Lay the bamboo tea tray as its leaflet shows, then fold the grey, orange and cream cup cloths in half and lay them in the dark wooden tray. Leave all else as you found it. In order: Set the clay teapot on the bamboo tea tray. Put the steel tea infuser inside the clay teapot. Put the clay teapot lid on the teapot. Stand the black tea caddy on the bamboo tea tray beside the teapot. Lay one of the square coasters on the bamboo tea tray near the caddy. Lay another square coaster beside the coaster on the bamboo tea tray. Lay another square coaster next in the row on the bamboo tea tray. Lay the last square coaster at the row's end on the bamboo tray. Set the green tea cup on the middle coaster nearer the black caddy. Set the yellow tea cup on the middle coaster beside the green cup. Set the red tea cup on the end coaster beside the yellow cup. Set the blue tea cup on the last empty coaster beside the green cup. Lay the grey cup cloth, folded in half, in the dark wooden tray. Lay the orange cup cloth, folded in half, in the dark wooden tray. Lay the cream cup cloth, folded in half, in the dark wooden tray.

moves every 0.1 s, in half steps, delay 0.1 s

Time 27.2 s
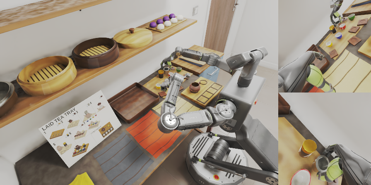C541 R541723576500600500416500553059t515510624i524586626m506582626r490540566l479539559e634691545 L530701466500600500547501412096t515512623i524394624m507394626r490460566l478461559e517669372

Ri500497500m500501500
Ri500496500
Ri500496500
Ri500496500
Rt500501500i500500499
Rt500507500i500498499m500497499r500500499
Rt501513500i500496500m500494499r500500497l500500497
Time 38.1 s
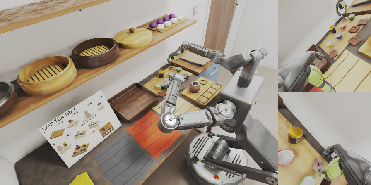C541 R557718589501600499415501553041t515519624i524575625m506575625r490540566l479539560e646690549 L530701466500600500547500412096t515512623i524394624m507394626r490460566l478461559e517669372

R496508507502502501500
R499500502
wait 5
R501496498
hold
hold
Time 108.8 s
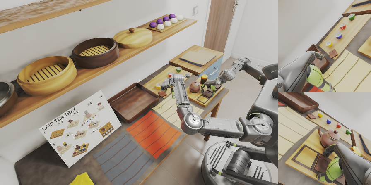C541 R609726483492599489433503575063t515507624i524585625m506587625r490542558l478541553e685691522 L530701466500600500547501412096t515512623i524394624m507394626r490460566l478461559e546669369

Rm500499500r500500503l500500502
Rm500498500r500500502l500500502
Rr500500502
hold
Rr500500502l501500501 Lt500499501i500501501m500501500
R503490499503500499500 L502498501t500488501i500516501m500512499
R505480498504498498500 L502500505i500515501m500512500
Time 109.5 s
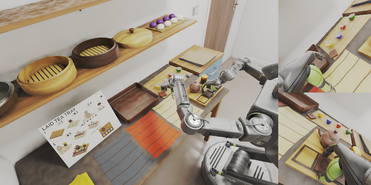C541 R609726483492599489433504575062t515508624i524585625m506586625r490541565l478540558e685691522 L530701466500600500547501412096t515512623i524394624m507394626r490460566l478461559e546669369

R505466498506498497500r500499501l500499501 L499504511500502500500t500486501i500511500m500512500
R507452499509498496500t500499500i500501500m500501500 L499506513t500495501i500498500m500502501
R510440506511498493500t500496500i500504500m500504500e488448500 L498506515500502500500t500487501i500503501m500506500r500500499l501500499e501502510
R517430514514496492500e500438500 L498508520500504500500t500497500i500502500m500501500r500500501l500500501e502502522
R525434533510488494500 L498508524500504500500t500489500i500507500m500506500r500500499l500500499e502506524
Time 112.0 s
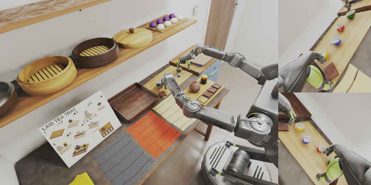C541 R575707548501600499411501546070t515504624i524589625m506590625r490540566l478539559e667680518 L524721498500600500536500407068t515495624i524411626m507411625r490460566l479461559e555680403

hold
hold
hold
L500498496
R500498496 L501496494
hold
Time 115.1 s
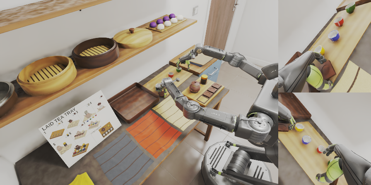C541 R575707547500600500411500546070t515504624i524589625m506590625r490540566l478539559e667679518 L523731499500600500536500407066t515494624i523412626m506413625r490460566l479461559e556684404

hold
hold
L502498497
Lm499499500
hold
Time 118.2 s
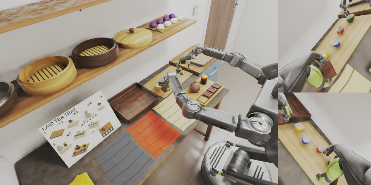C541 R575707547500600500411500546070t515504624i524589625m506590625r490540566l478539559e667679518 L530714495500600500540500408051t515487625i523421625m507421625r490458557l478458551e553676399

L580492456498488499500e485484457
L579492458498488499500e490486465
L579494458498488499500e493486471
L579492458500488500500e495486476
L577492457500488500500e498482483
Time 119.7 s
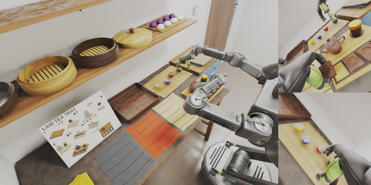C541 R575707547500600500411500546070t515504624i524589625m506590625r490540566l478539559e667679517 L594715469500600500567500425051t515487624i524421625m507421625r490457556l478458551e554663395

L526540515
L511534504
L504522498
hold
L501500498
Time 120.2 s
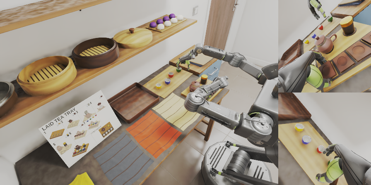C541 R575707547500600500411500546070t515504624i524589625m506590625r490540566l478539559e667679518 L599724472500600500567500425051t515487624i524421625m507421625r490457556l478458551e557667403

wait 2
L499498497
L497500498500498500500
L497504498
L498506499500498500500
L501504498
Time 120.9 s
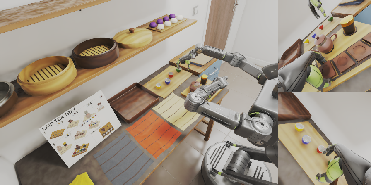C541 R575707547500600500411500546070t515504624i524589625m506590625r490540566l478539559e667679518 L598724472500600500567499426051t515487624i524421625m507421625r490457556l478458551e557668403

L501504498
L499504497
L499504497
L499504497
L502506497
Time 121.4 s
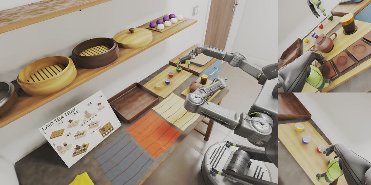C541 R575707547500600500411500546070t515504624i524589625m506590625r490540566l478539559e667679518 L598726473500600500568499426051t515487624i524421625m507421625r490457556l478458551e557669404

L502504497
L501498498
hold
hold
hold
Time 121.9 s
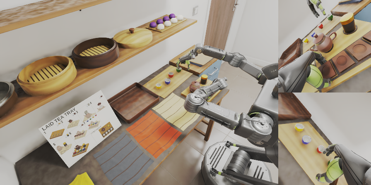C541 R575707547500600500411500546070t515504624i524589625m506590625r490540566l478539559e667679517 L598727473500600500568500426051t515487624i524421625m507421625r490457556l478458551e557669404

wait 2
Lt502486499i499507500m499507499
Lt500495500i500502500m500502500
Lt500501500i500499500m500499500
Lt500503500i500497500m500497500
Lt500504500i500495500m500495500
Lt500504500i500494500m500494500r500501502l501502502
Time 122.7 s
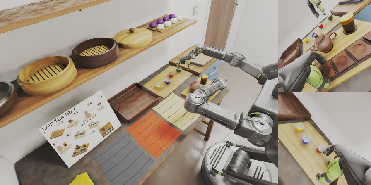C541 R575707547500600500411500546070t515504624i524589625m506590625r490540566l478539559e667679517 L598727473500600500568499426055t515489624i524419625m506420625r490457556l478458551e557669404

Li500497500m500494500r500502506l500502505
Lt500501500m500495500r500501505l500501504
Lm500499500l500501503
Lm500501500r500500502l500500502
Lr500500502
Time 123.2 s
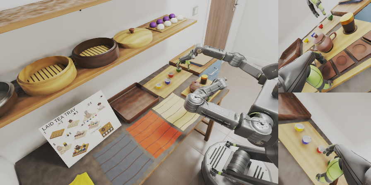C541 R575707547500600500411500546070t515504624i524589625m506590625r490540566l478539559e667679517 L598727473500600499568499426064t515493624i524414626m506413625r490459562l478460556e557669404

Lr500500502l501500502
Lm500501500r500500502l501500502
Rt500501500i500499500m500499500 L500496496
R502498501 L500486496l500500501
R503500502500502500500 L500474496r500501501
R504502505500504500500 L499460493l500501501
R503504506500504500500 L496448491t500502500i500497500m500497500r500501501
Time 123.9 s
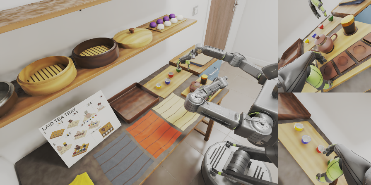C541 R575707548500600500412500547068t515505624i524589625m506589625r490540566l478539559e667679518 L598723472500600500568499426063t515493624i524414626m506414625r490459565l478461559e557668403

R504504509500504500500 L480442486502502501500
R506504510500504500500 L459442484502504501500t500502500
R506506510502506501500 L435460481500508500500
R505508512502506501500 L417480485500512500500
R506510515500506500500 L410492500500510500500e476514441
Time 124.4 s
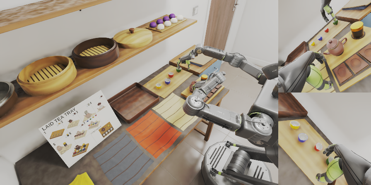C541 R576709552500600500414500551068t515505624i524588625m506589625r490540566l478539559e668680518 L587710469500600500564500423068t515494624i524412626m506412625r490460566l478461560e553663393

R509510517500508500500 L411496519500508500500e487510463
R511510520500508500500 L418498539500506500500
R510510522500508500500 L425500552500506500500
R510512522500510500500 L428502558
R511512520500510500500 L430504559502504501500
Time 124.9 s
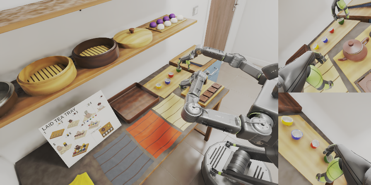C541 R579713557500600500418500557068t515505624i524588625m506589625r490540566l478539559e669682518 L564710478501600499558499419068t515494624i524412626m506412625r490460566l478461560e549667385

R511510520500508500500 L430504559502504501500e511510538
R510508519501508498500 L430502559502504501500e514510545
R507508516501508498500 L429502561502504501500e518512549
R506508513500506500500 L432504560502504501500
R507506511500506500500 L435508558501504503500
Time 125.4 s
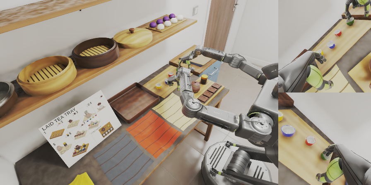C541 R581716563501600500423501564068t515505624i524588625m506589625r490540566l478539559e669682518 L543711495501600500555499417068t515494624i524412626m506412625r490460566l478461560e552670396

R507504511502506501500 L441512556
R506504510502504501500 L452516549502502501500
R505504507500504500500 L467522539
R502500504 L478520527
R502500501500502500500 L486514517
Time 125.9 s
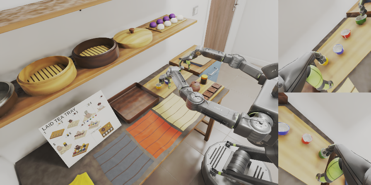C541 R582718566500600500426500567068t515505624i524588625m506589625r490540566l478539559e669683518 L530716508500600500553499415068t515494624i524412626m506412625r490460566l478461560e562675412

R503498499 L493506508
hold
hold
hold
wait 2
B504500500
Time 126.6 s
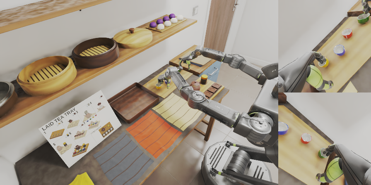C541 R583718567500600500426500568068t515505624i524588625m506589625r490540566l478539559e669684518 L528717510500600500554500416068t515494624i524412626m506412625r490460566l478461560e565677416

B514500500
B526500500
B533500500
B532500500
B523500500
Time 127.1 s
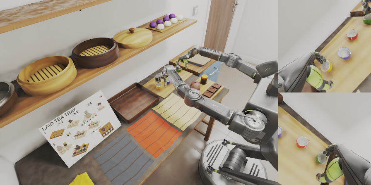C541 R576718573500600500426500568068t515505624i524588625m506589625r490540566l478539559e662684525 L521717516500600500554500416068t515494624i524412626m506412625r490460566l478461560e558677423

hold
hold
R508488491
hold
hold
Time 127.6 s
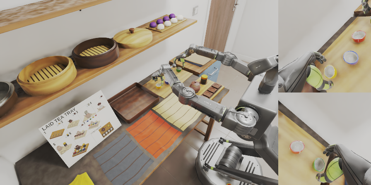C541 R572717577500600500426500568068t515505624i524588625m506589625r490540566l478539559e659683529 L518716520499600500553501416068t515494624i524412626m506412625r490460566l478461560e553676426

hold
hold
hold
hold
hold
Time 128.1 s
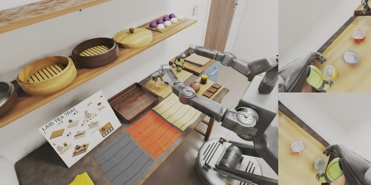C541 R571718577500600500426501568068t515505624i524588625m506589625r490540566l478539559e658684529 L517717520500600500554500416068t515494624i524412626m506412625r490460566l478461560e554677427

R499508497t500501500i500499500m500499500 L499508497t500499500i500501500m500501500
R497520498 L500520500
R497528498 L501528498
R499530497 L501528498
R501528498502500501500 L499526497
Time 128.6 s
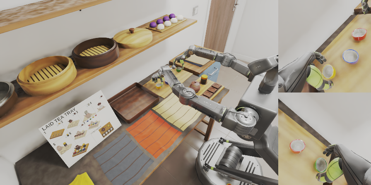C541 R571722577500600500426500568067t515506624i524588625m506588625r490540566l478539559e657686528 L517721520500600500554500416067t515494624i524412626m506412625r490460566l478461560e554679427

R501522498 L500522496
R502512497 L502510497
hold
hold
hold
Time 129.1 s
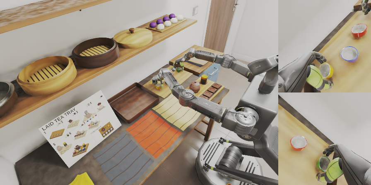C541 R571728577500600500426500568067t515506624i524588625m506588625r490540566l478539559e658688529 L517726521500600500554500416067t515494624i524412626m506412625r490460566l478461560e554681427

hold
hold
R499496497
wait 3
Rt500505500i500495500m500495500 Lt500495500i500505500m500505500
hold
Rt500505500i500495500m500495500 Li500505500m500505500
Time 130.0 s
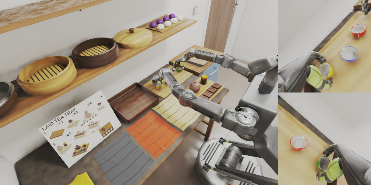C541 R571728577500600500426500568062t515508624i524585625m506585625r490540566l478539559e658688529 L517726521500600500554500416062t515492624i524415626m506415625r490460566l478461560e554681427

Rt500505500i500495500m500495500 Lt500496500i500505500m500505500
Ri500495500m500495500 Lt500496500i500505500m500505500
Rt500504500i500495500m500495500 Lt500496500i500505500m500505500
Rt500504500i500495500m500495500 Lt500496500i500505500m500505500
Rt500504500i500495500m500495500 Lt500496500i500505500m500505500
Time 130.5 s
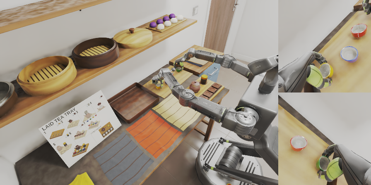C541 R571728577500600500426500568048t515514624i524577625m506578625r490540566l478539559e658688529 L517726521500600500554500416048t516486624i524423626m506422625r490460566l478461560e554681427

Rt500499500i500495500m500499500 Lt499501500i500506500m500501500
Ri500495500m500501500 Lt500499500i500501500m500501500
Rt500503500i500499500m500498500 Lt500492499i499502499m500503499r500500499l501499499
Rt501511499i499498499m500495499r500501498l501500499 Lt501486498i499504499m500506498r500500497l501499497
Rt501516498i499496499m500493498r500500497l501501497 Lt501484498i499506499m500507498
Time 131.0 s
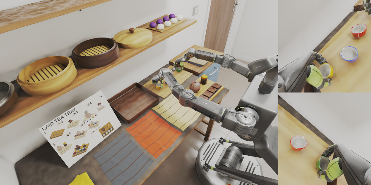C541 R571728577500600500426500568045t515514625i524573626m506576625r490540566l478539559e658688529 L517726521500600500554500416045t515485624i524426625m506424625r490460565l479461559e554681427

Rt501516498i499494499m500493498 Li499507499r500500497l501500497
Ri499492499m500492498r500500497l501501497 Lt501485498i499508499m500508498r500500497l501500498
Rr500500497 Ll501500498
Rl500500498 Lr500500497l500500498
Rr500500497l500500498
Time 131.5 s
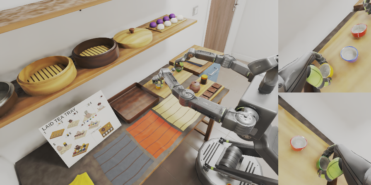C541 R571728577500600500426500568043t515516625i524573625m506575625r490540561l479540555e658688529 L517726521500600500554500416043t515484624i523426625m507425625r490460560l479460555e554681427

Lr500499497l500500498
R500490496t500515497r500501497l500501498
R501478494500498500500
R503462495 Lr500499498l500499499
R506448494500498500500r500501498l500501498
R506434490500496500500
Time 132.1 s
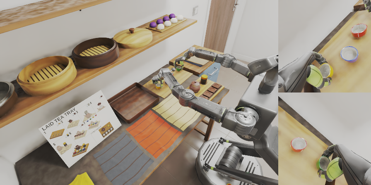C541 R571724577500600500426500567043t515516624i524573625m506575625r490541558l478541552e658687529 L517726521500600500554500416043t515484624i523426625m507425625r490459557l479460552e554681427

R508420486501494498500 Lr499499499l500499499
R515418474501492498500t501515498r500502499
R526428457500486500500e531474511
R539450444500480500500e553486516
R547472430500476500500
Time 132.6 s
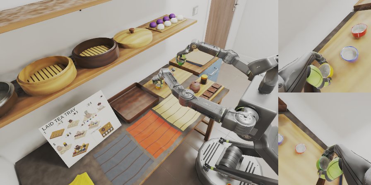C541 R574705571500600500421500561043t515516624i524573625m506575625r490543556l478542551e662679530 L517726521500600500554500416043t515484624i523426625m507425625r490458556l478459551e554681427

R551488423498476499500
R549496422498476499500
R549498422498474499500 L500498496
R550500420498474499500
R550498420498476499500e554506503
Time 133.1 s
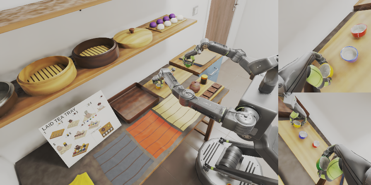C541 R587701552500600501409500542043t515516624i524573625m506575625r490543556l478542551e680681534 L517726521500600500554500416043t515484624i523426625m507425625r490458556l478459551e554681427

R552498421498476499500e553502500
R552498421498474499500e550504501
R550498420498474499500e545504498
R549498422498476499500
R549498422498476499500
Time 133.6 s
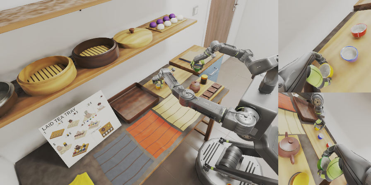C541 R601701531500600501402500520042t515517624i523572625m506575625r490543556l478542551e695682534 L517726520500600500554500416043t515484624i523426625m507425625r490458556l478459551e554681427

R550498420498474499500
R550498420498474499500
R549500422498476499500
R549504422498474499500
R543520428498476499500
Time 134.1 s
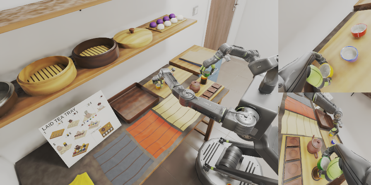C541 R614701510500600501400500496042t515517624i523572625m506575625r490543556l478542551e705683532 L517726520500600500554500416043t515484624i523426625m507425625r490458556l478459551e554682427

R534542436498484499500
R523554451498492499500
R513556468
R505548482
R502536488
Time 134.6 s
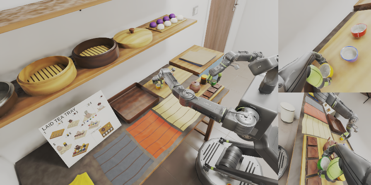C541 R622712496500600500401500484042t515517624i523572625m506575625r490543556l478542551e713686530 L517726520500600500554500416043t515484624i523426625m507425625r490458556l478459551e554682427

R500522491
hold
hold
R501496498
hold
R500498496503500502500
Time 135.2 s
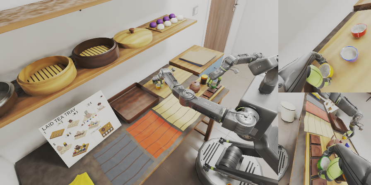C541 R623718495500600500401500484042t515517624i523572625m506575625r490543556l478542551e714688529 L517726520500600500554500416043t515484624i523426625m507425625r490458556l478459551e554682427

R501502494508500502500
R502504492508500502500
R503504490509500505500
R502504492507500504500
R501506494
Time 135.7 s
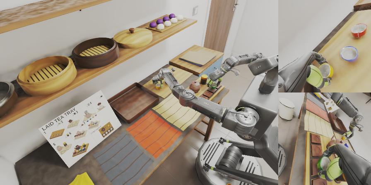C541 R623719494497600506401498484042t515517624i523572625m506575625r490543556l478542551e714688529 L517726520500600500554500416043t515484624i523426625m507425625r490458556l478459551e554682427

R499506497
R501506498
R501506498
R502506497e505494498
R500504496
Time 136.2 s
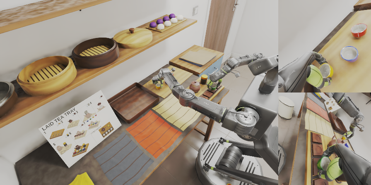C541 R623721494497600507401498484042t515517624i523572625m506575625r490543556l478542551e715689529 L517726520500600500554500416043t515484624i523426625m507425625r490458556l478459551e554682427

R499498497
hold
hold
hold
hold
hold
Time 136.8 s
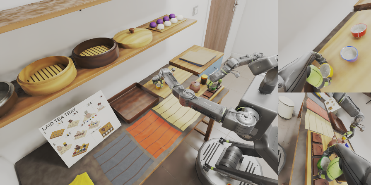C541 R623721494497600507401498484042t515517624i524571625m506575625r490543556l478542551e715688529 L517726520500600500554500416043t515484624i523426625m507425625r490458556l478459551e554681427

Rt501513498i500495499
Rt500506499i500498499m500497499
Rt500499500i500501500m500501500
Rt500497500i500503500m500503500
Rt500496500i500505500m500504500
Rt500490500i500513500m500510500r500499502l500499501
Rt500494500m500508500r500498506l501498505
Ri500507500m500505500r500499504l500499504
Rr500497504l501498504
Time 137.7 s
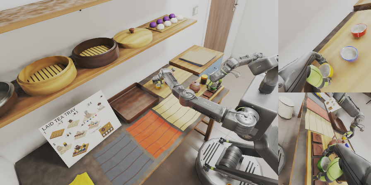C541 R623721494497600507401498484061t515508624i524584625m506585625r490542558l478541552e715688529 L517726520500600500554500416043t515484624i523426625m507425625r490458556l478459551e554681427

Rr500498504l501499504
Rl501499504
hold
Rr500500502
Rl500500501
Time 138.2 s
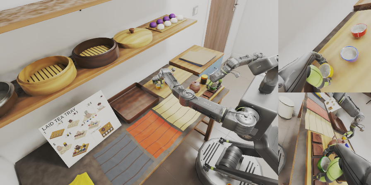C541 R623721494497600507401498484063t515508624i524585625m506586625r490540564l479539559e715688529 L517726520500600500554500416043t515484624i523426625m507425625r490458556l478459551e554681427

R501490498r500501501 L502494497
R501478498 L502488497
R499464497497502498500 L501482494
R499452497495502497500t500498500i500503500m500502500 L502478492
R494440503493504496500m500503500 L502472492i500507499m499507499r500499500
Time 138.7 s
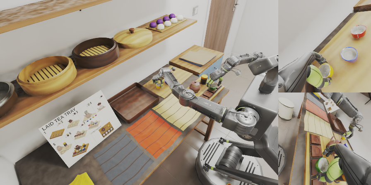C541 R623716493498600505401499484063t515507624i524585625m506586625r490540566l479539560e714686529 L517724520500600500554500416043t515484624i523426625m507425625r490458556l478459551e553681427

R487430511493506496500t500498500i500503500 L504466493
R468444528495512497500 L505462491
R449468545498520499500 L510462487
R436488556500524500500 L515460481
R434498559500524500500 L522462473500498500500
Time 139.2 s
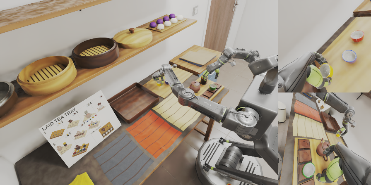C541 R615703501500600500400500497068t515506624i524589625m506589625r490540566l479539560e704683532 L519715518500600500554500416043t515484624i524426626m506425626r490457556l478459551e551676424

R433502561500524500500 L530470467
R433504561502524501500 L535480462500498500500
R432504560502524501500 L539488460500496500500e476486457
R431502562502524501500 L540492458e479488460
R432502563502524501500 L541492456498498499500e482490462
